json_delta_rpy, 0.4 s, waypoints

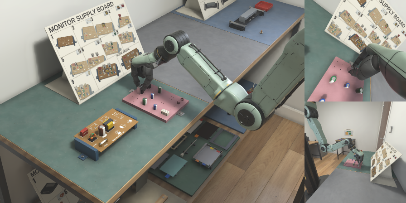R 550 -345 46, 2 -2 -100, 79 -61 3, 0, tips 19 42 148, 22 69 150, 8 52 82, -13 48 73. Camera 479 887 876, 2 -81 -59, -100 -6 6

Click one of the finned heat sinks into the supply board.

{"arm": {"position": {"x": 0.6, "y": 2.1, "z": 20.1}, "thumb": {"thumb_x": 1.9, "thumb_y": 13.0, "thumb_z": -4.0}, "index": {"index_x": 1.8, "index_y": -12.4, "index_z": -4.4}, "middle": {"middle_x": 0.0, "middle_y": 1.2, "middle_z": -4.8}, "ring": {"ring_x": 0.0, "ring_y": 1.4, "ring_z": -4.5}}}
